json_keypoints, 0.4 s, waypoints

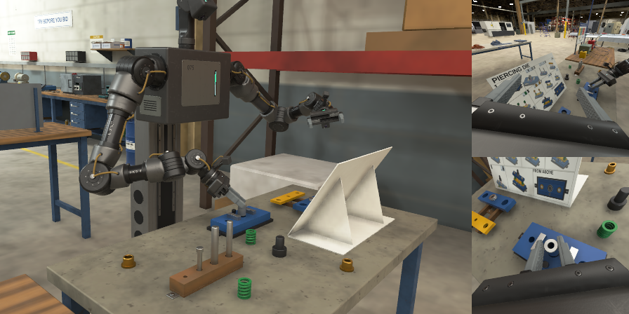R 427 -116 82, 64 45 -63, 58 -82 0, 27. L 512 308 326, 51 -85 -16, -85 -47 -22, 110. Camera 1187 -1156 506, -59 78 -21, 79 61 4
{"right": {"points": [350.6, -169.5, 157.1, 413.3, -96.4, 81.8, 440.4, -134.8, 81.7]}, "left": {"points": [451.5, 410.0, 344.5, 456.8, 277.7, 311.4, 567.9, 338.9, 340.0]}}

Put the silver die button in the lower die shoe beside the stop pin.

{"right": {"points": [350.6, -169.2, 147.1, 416.6, -100.8, 71.8, 437.2, -129.9, 71.8]}, "left": {"points": [450.8, 410.3, 344.8, 457.3, 278.1, 311.7, 567.8, 340.2, 340.3]}}
